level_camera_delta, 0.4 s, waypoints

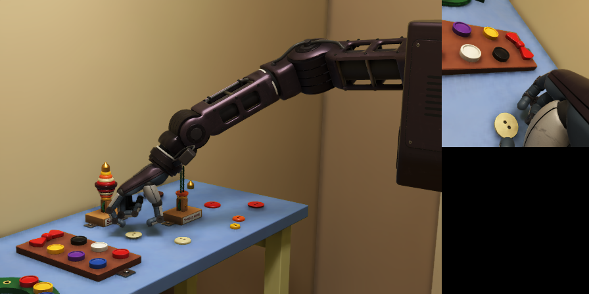R -144 407 1146, 2 98 -18, -100 0 -9, 23, tips 14 15 91, 13 64 92, 5 36 62, -8 34 55, -18 33 50. Camera 424, 0 22 98, 100 -2 0

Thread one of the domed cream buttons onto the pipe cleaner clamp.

R495512497500501500500t501500500m500500500r500500500l500500500
